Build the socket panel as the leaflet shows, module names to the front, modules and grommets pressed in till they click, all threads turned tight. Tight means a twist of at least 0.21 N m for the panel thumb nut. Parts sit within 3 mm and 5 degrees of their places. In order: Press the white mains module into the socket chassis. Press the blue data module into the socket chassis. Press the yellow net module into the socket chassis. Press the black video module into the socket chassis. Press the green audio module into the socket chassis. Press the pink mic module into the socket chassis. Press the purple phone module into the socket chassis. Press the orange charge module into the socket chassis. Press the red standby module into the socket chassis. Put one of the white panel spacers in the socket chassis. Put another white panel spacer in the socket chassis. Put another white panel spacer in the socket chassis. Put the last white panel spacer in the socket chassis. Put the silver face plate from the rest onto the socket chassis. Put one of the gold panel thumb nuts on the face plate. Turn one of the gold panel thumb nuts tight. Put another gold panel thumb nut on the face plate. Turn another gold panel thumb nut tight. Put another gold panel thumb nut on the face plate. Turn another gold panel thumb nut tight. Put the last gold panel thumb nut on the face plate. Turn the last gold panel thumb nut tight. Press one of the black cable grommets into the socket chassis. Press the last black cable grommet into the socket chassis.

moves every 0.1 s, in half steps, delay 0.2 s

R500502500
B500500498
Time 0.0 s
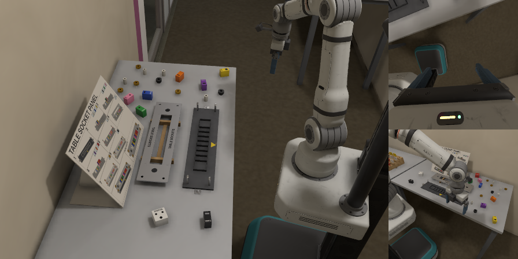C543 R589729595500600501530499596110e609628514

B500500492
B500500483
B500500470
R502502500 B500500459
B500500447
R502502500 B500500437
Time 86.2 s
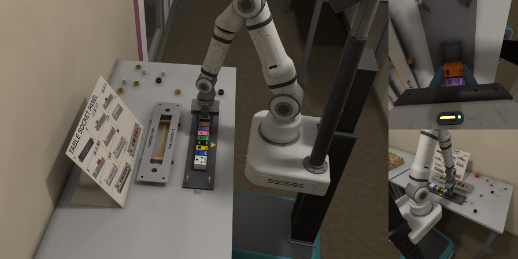C543 R516780553499600501600501491051e547635543

hold
R500494500
R500478500
R496462502
R492450503500498502500
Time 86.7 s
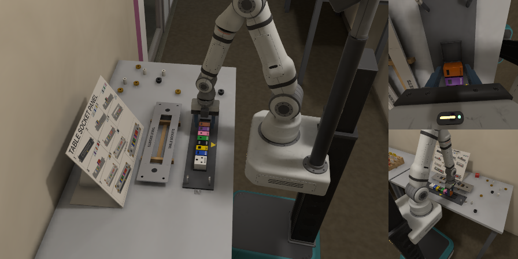C543 R516779553499600500600501491057e550633542

R469452510498496502500
R435462522496492503500
R401476536493492505511
R382486542493492505500
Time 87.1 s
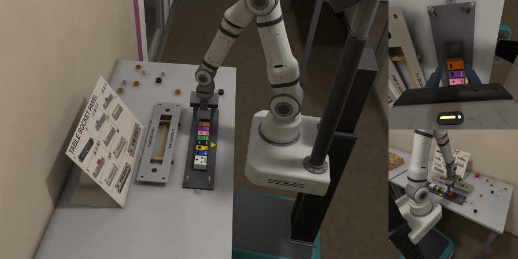C543 R511769554498600500600502493057e556631540

R376492543495490505500
R376494543495490505500
R376498545495492507500
R376500545495492507500
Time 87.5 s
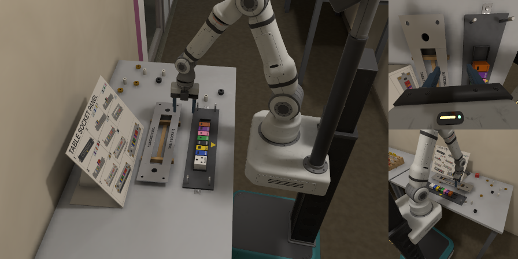C543 R487765562495600495600505500068e545636546

R374502543495492505500
R374504543495492505500
R376506545493492505500
R376508545493490505500
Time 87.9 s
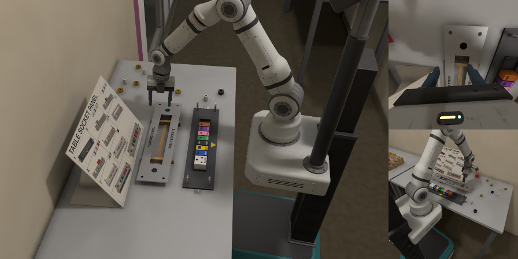C543 R462764571492599491599509505068e530647553

R374510543495490505500
R374512543495492507500
R380512540495492507500
R389514537495492505500
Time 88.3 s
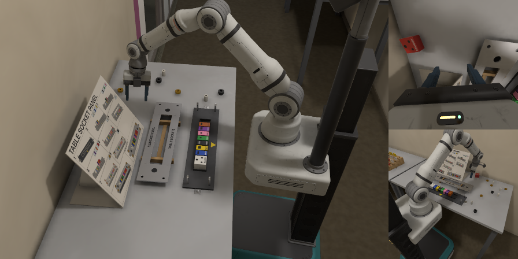C543 R436766580489598486599512511068e515664560

R406518529495492505500
R427518521495492505500
R452516514
R471514507498496504500
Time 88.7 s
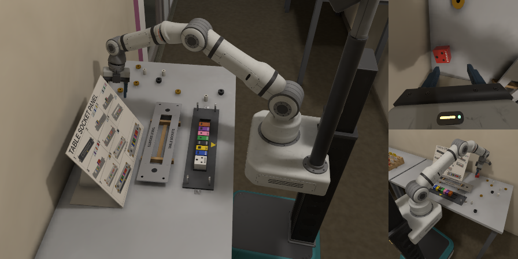C543 R415768587487597481597516517068e504686565

R486512502
hold
hold
hold
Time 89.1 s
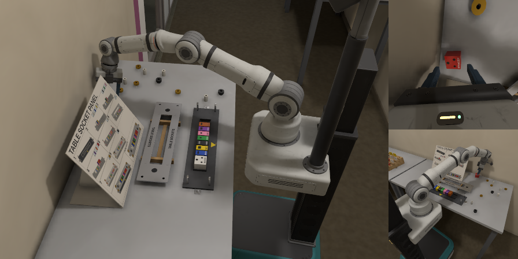C543 R409771589486597479597518519068e501694566

hold
R498520498
R497536496
R495546493
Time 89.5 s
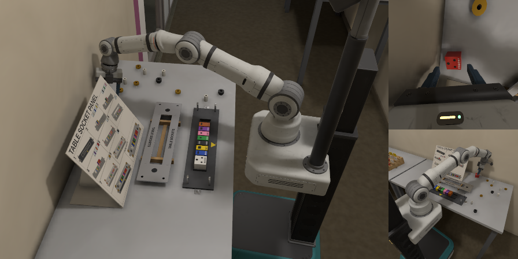C543 R409771589486597480597518519068e501694566

R495542493500500500460
R497532496500500500460
R498520498500500500460
R500508500500500500460
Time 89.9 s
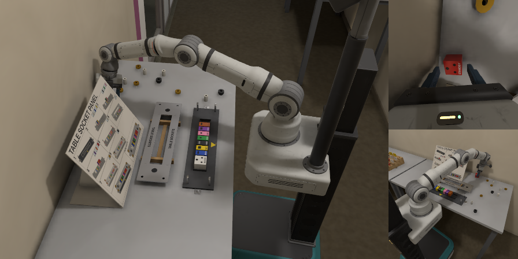C543 R408779588486597480597518519067e500699566

R500502500500500500460
R500502500500500500490
R500502500500500500490
R500502500500500500490
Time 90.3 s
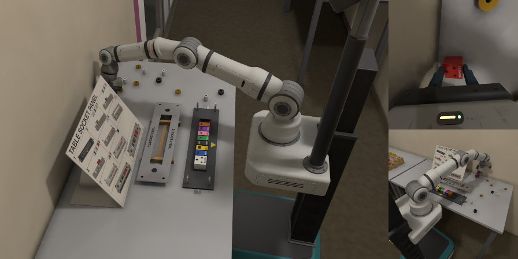C543 R408780588486597479597518519046e499700566

R500502500500500500490
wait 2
R504486500
R510472501500502500500
R528464499500504500500
R553468492500506500500
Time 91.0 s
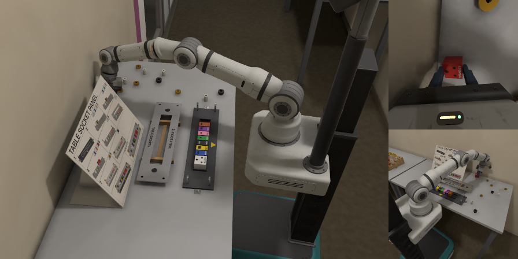C543 R408779588486597479597518519046e500697566

R581470484500506500500
R604472476500508500500
R620476472500508498500
R629482469500508498500
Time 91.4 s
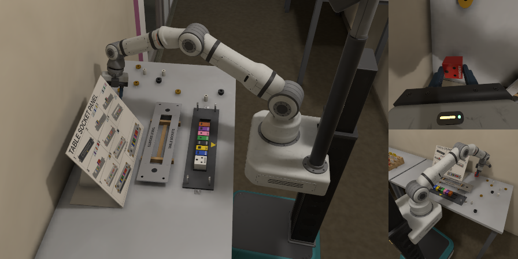C543 R421772586485597480597518515046e510675564

R631486468498508498500
R633488468498508498500
R633488468500508498500
R633490466500508498500
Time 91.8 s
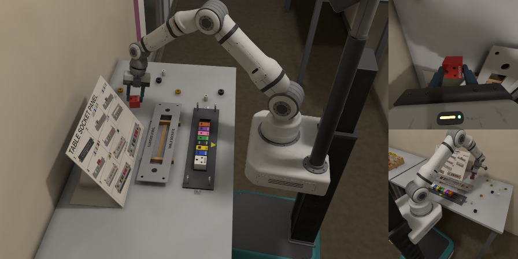C543 R446768580483597481598518509046e525654560

R631494464498508498500
R631496466498508498500
R631498468500508498500
R631498466500508500500
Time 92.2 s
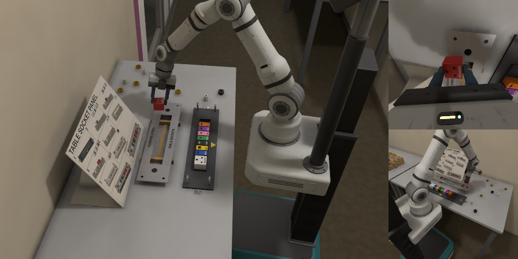C543 R473766573482597482598518503046e542640554

R629502465498508500500
R623506469498508498500
R606510473500508498500
R583512478500508498500
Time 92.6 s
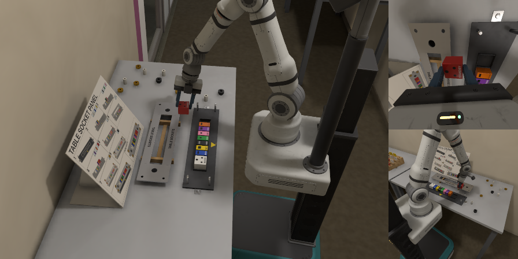C543 R500766566481597483598519497046e557632549

R556516485
R531516494500504498500
R512512497
hold
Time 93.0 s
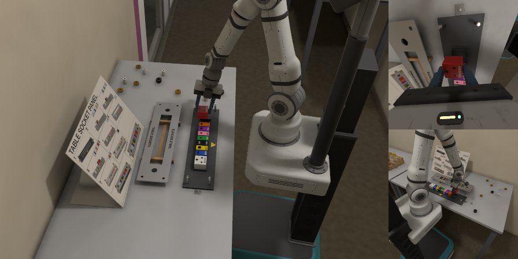C543 R515768562481597484598518492046e563630547

hold
R500502500
hold
R500504500
R500508500
R500512500
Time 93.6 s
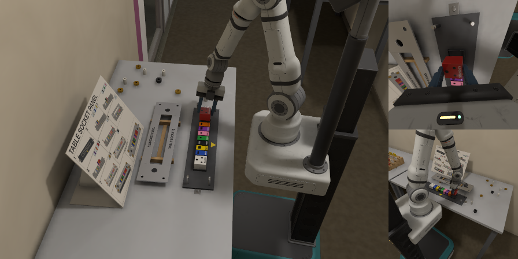C543 R516769562481597485598518491046e562630548

R500514498
R500514498500502502500
R500514500
R502514502
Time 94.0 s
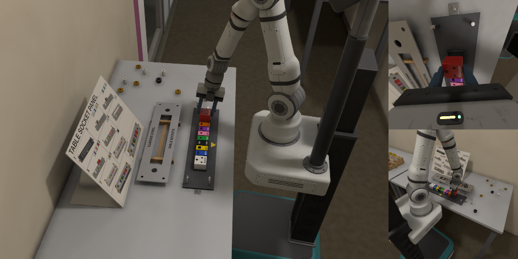C543 R516771562481597485598518491046e560631549

R502514500
R500514500
R500514500
R500514500
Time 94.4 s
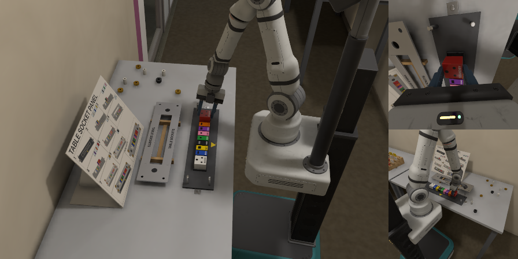C543 R516773562480597485598518491046e558632551

R500514500
R500514500
R500514500
R500512500
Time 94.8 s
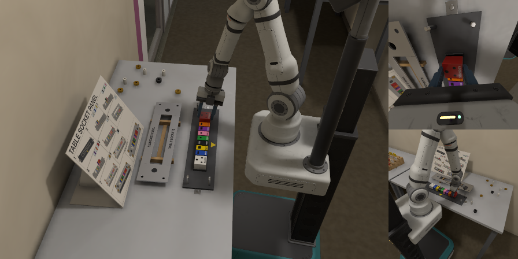C543 R516776562480597485598518491046e556633552

R500508500
R500502500
hold
hold
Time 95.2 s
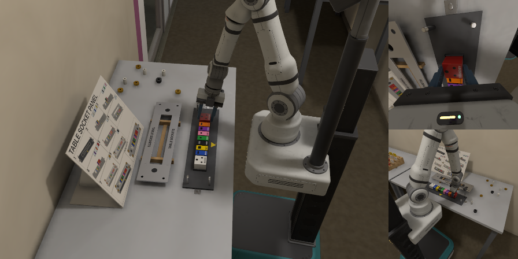C543 R516777562481597485598518491046e554634553

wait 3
R498510500
R498520500
R498526500
R500530500
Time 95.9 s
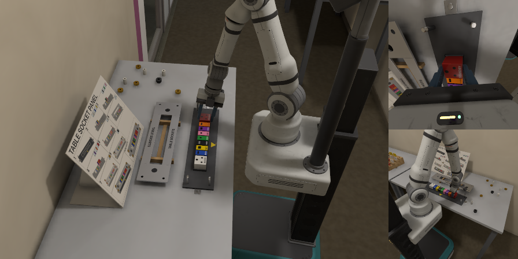C543 R516778562480597485598518491046e553634554

hold
hold
R498510500
R498502498
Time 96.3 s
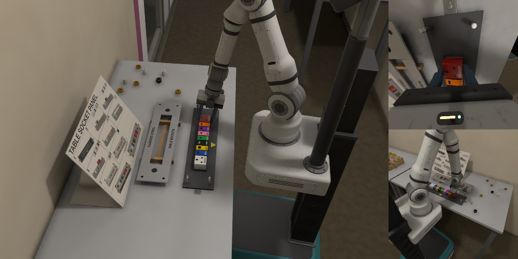C543 R516779562480597485598519491046e552635555

R498500498
hold
hold
R500502500
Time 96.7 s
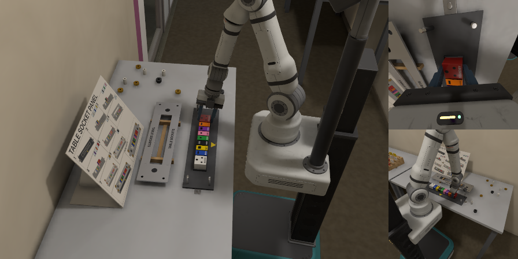C543 R516779562480597485598518491046e553635554

hold
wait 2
R500502500500500500515
hold
hold
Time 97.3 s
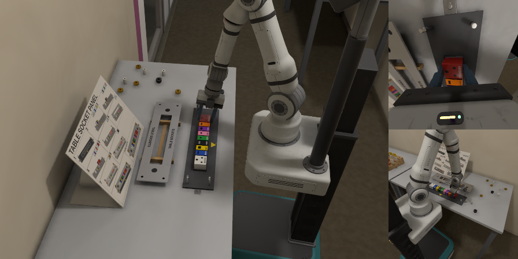C543 R516779562481597485598518491046e552635555

hold
hold
R500494500
R500482500
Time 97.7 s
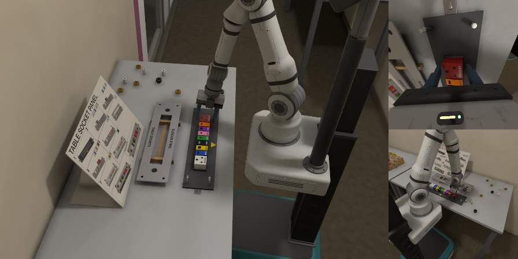C543 R516779562481597485598518490061e552635554

R500462500
R500444500
R502442518502500496500
R505454543505498493477
